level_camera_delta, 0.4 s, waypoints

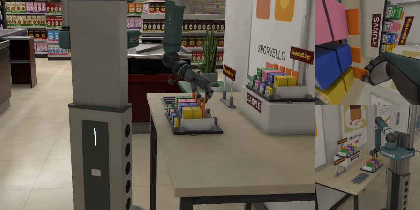R 194 375 1623, 12 66 -74, 98 3 19, 2, tips 16 38 124, 21 56 125, 4 55 125. Base. Camera 1348, 0 24 97, 100 -1 0

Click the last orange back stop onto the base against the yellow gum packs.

R498510500500500500498t501506498i500497499m501498499 B500500500
